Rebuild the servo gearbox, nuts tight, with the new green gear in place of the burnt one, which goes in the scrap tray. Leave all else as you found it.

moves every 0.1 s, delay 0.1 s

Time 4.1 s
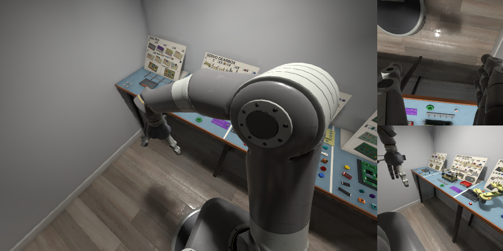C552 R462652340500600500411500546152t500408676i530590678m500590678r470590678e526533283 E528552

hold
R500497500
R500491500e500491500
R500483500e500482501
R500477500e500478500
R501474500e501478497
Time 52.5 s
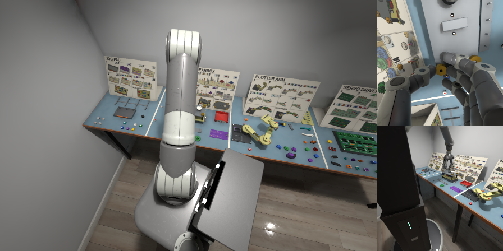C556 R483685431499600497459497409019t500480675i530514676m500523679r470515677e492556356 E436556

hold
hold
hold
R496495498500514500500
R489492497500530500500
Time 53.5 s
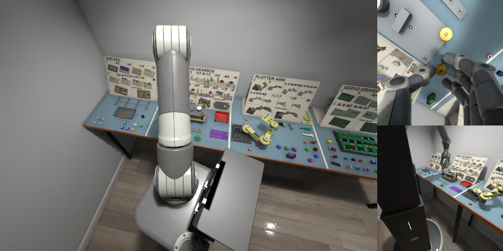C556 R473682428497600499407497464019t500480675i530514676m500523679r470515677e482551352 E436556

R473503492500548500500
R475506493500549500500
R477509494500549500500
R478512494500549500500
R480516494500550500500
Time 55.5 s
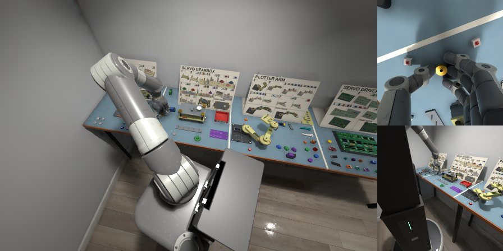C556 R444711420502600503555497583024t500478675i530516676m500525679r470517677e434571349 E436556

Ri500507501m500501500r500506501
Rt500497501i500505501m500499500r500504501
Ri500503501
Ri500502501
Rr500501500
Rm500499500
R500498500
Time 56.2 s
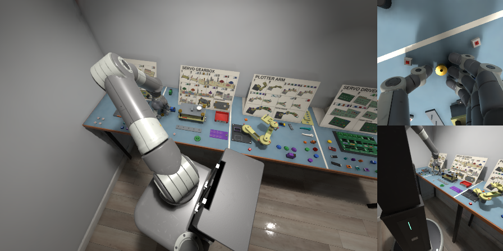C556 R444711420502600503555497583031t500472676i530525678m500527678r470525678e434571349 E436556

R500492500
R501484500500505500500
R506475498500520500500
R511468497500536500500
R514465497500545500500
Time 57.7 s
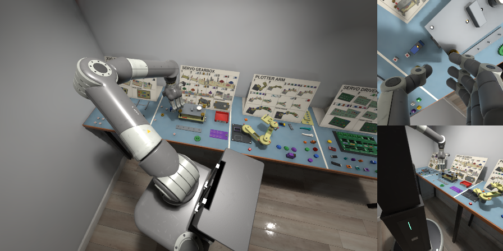C556 R472682414501600498552497414031t500472676i530525678m500526678r470526678e424570340 E436556

R514512497500518499500
R507512499500508499500
R502511499t500505500i500495500m500495500r500496500
R500507500
Rt500505500i500495500m500495500r500496500
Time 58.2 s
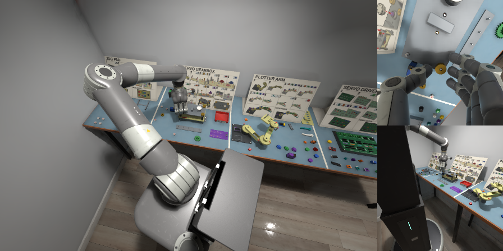C556 R480688412501600496520496402029t500472676i530525678m500525678r470525678e424577344 E436556

Rt500505500i500495500m500499500r500496500
Rt500505500i500495500r500496500
Rr500496500
Rt500502499i500499499m500496499r500500499
Rt500506497i500498499m500493498r500498499
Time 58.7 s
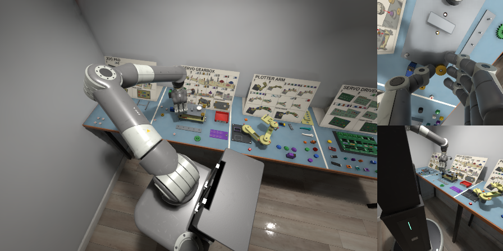C556 R480688412501600497520496402022t500479676i530517678m500524679r470519678e424577344 E436556

Rt500511495i500496498m500490497r500496498
Rt500512495i500495498
Rm500490497r500496499
hold
Rm500489497
Ri500499500
hold
R500500499500495500500
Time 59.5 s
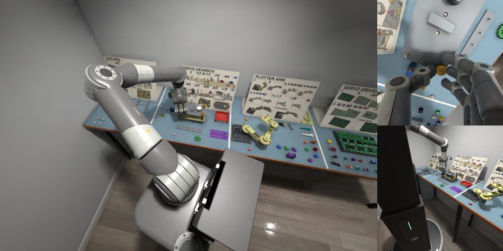C556 R480688412501600496520496402019t500481675i530512676m500523678r470514676e424578344 E436556

R500500499500475500500
R499500499500456500500
R499499498500448500500
R500499498500446500500
R500500498500445500500
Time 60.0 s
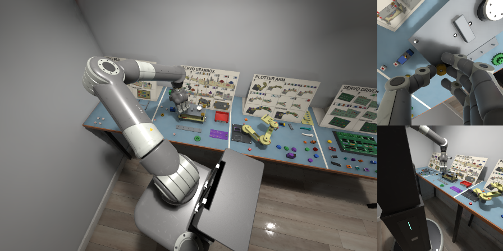C556 R479688412503600497569496428019t500481675i530511676m500523679r470514676e429570344 E436556

R501500498500446500500
R501499498500446500500
R501499498500446500500
R502500499500446500500
R502500499500446500500
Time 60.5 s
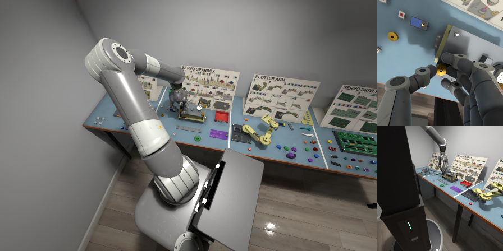C556 R479688412504600501597496523019t500481675i530511676m500523679r470514676e441557343 E436556

R502499499500446500500
R502500500500446501500
R503500500500446501500
R503499500500447500500
R502499501500447500500
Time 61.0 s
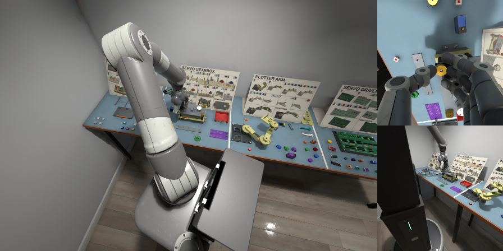C556 R480688411501600503530497595019t500481675i530511676m500523679r470514676e457548344 E436556

R502500501500446500500
R502500502500447500500
R501499502500452500500t500507498m500491497
R501499502500472501500t500502499m500497499
R500500501500491501500t500499500i500501500m500501500r500501500
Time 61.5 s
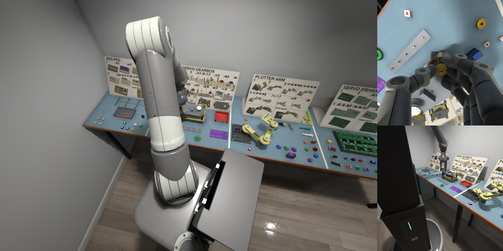C556 R480688411498600502437497577019t500481675i530511676m500523679r470514676e472545345 E436556

R500500501t500498500i500503500m500502500r500503500e497501500
Rt500497500i500504500m500504500r500504500
Rt500496500i500506501m500504500r500506501
Rt500495500i500509501m500502499r500507501
Rt500495501i500509502m500499500r500507502
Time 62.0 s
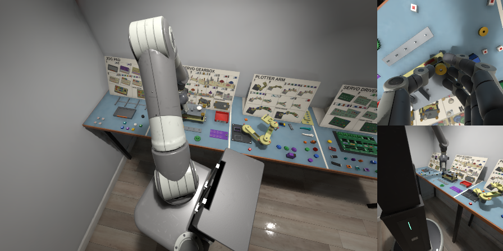C556 R480688412497600502431496572026t500477675i530515676m500527679r470517676e472545345 E436556

Rm500498500
Ri500504501m500498500r500503501
R500500500500505500500t500499500
R499500500500525500500
R498500500500544500500
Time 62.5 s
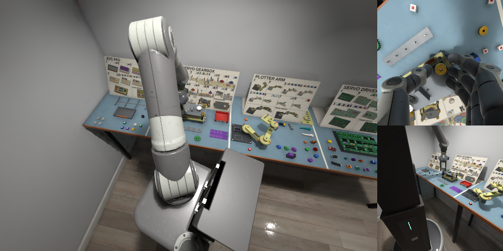C556 R480688412497600502433496574030t500473676i530524678m500526678r470524678e472545345 E436556

R499500500500552499500i500501501
R500500500500553499500i500501500r500501500
R500500500500554500500i500501500
R499500500500554500500
R499500501500553500500
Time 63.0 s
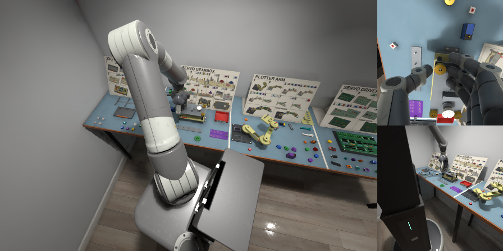C556 R480688412500600503522497598030t500472676i530525678m500526678r470525678e459548344 E436556

R499500500500552500500
R500500500500553499500
R500500500500553499500
R499501501500553500500
R500500501500553500500
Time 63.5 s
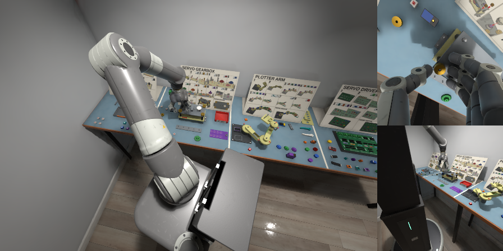C556 R480688412503600501595497532030t500472676i530525678m500525678r470525678e443556343 E436556

R501500501500553500500
R500500500500553500500e475525501
R500500500500552500500
R500501500500552499500t500505500i500495500m500494500r500496500
R501501501500553500500
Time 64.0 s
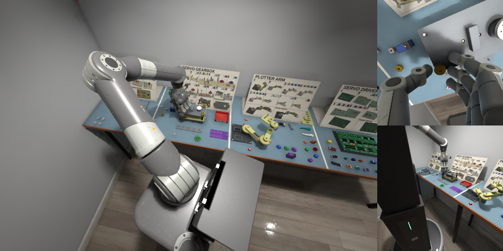C556 R480688412502600498576497435030t500472676i530525678m500525678r470525678e430568343 E436556

R500500502500548500500t500505500m500494500r500496500
R500500501500528500500t500505500i500495500m500499499r500496500
R499501500500508500500t500505500i500495500r500496500
Rr500496500
R500500500t500504498i500499499m500494498r500499499
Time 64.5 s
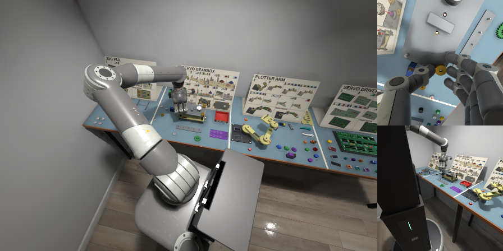C556 R480688412501600497520497402021t500479676i530518678m500523679r470520678e424578344 E436556

R500500500500495500500t500508497i500498499m500491498r500498499
R499500499500475500500t500510495i500497498m500490497r500497498
R499500499500455500500t500509496i500498499m500490498r500498499
R500500499500447500500t500509497i500498500r500498500
R500499498500446500500t500508497i500499500
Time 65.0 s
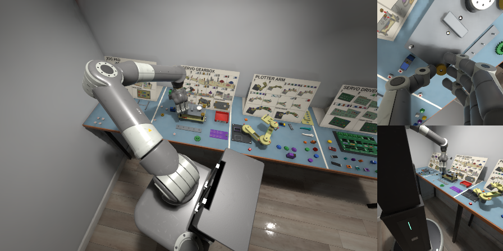C556 R480688412502600497554497416019t500481675i530515676m500523678r470516676e427573344 E436556

R500499498500447500500
R500500498500447500500m500490497
R501500498500447500500
R501500498500447500500
R501500498500447500500
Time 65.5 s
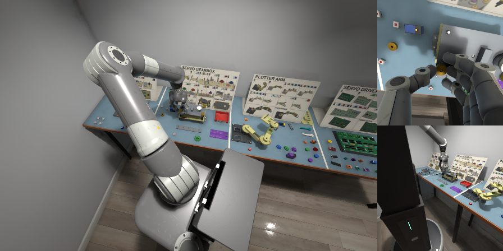C556 R479688412503600500600497503019t500481675i530514676m500523679r470515677e439559343 E436556

R502500499500447500500t500508498
R502500499500447500500
R502500499500447500500
R502500500500447500500
R502500500500447500500
